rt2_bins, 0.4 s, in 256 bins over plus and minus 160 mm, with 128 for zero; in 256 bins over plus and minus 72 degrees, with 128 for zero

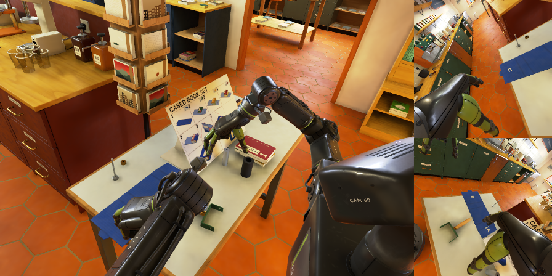R 335 -361 244, -10 1 -100, 93 36 -9, 96, tips 15 -12 123, 23 106 124, 6 106 125, -10 40 66, -21 39 60. L 426 -21 236, 0 0 -100, -100 0 0, 96, tips 15 12 123, 23 -106 124, 6 -106 125, -10 -40 66, -21 -39 60. Base. Camera 215 274 778, 23 -76 -61, -94 -34 7

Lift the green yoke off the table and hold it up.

0 136 142 112 130 129 151 0 128 128 128 128 128 128 128 128 128 128 128 128 128 128 128 128 128 128 128 128 128 0 128 128 128 128 128 128 128 128 128 128 128 128 128 128 128 128 128 128
